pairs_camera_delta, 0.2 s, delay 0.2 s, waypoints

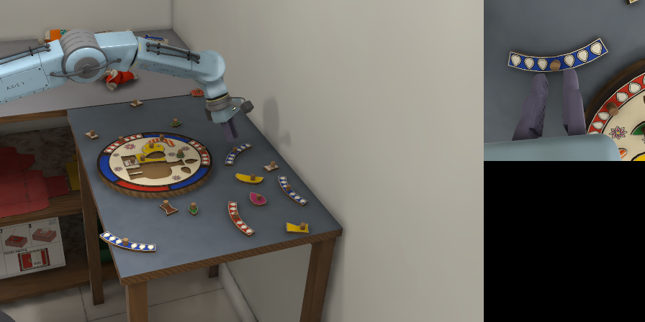R -30 -65 1558, 29 88 36, -42 46 -78, 18. Base. Camera 831, 6 -85 -53

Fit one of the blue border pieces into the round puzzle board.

position x=+10 y=+9 z=+9 rotation rx=-1.4 ry=+1.0 rz=-2.2 grip=-1
